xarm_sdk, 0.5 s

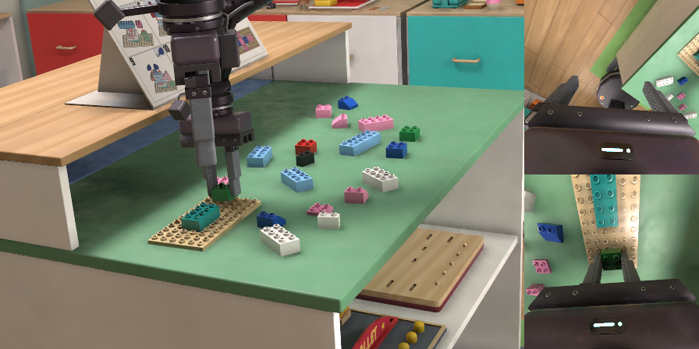R 584 -122 34, -6 12 -99, 96 -26 -9, 30. L 492 282 246, 0 0 -100, 26 -97 0, 110. Base. Camera 241 1167 519, 20 -92 -33, -98 -18 -8
right.set_servo_cartesian([584.4, -122.1, 34.5, -174.6, -5.7, 74.2])
right.set_gripper_position(236)
left.set_servo_cartesian([492.4, 282.4, 246.3, 179.7, -0.2, 14.9])
left.set_gripper_position(850)
base.move(0.0, 0.0, 0.0)

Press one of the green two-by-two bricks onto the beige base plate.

right.set_servo_cartesian([584.9, -120.2, 28.6, -174.6, -5.6, 74.2])
right.set_gripper_position(0)
left.set_servo_cartesian([492.4, 282.7, 246.3, 179.7, -0.2, 14.9])
base.move(0.0, -0.2, 0.0)
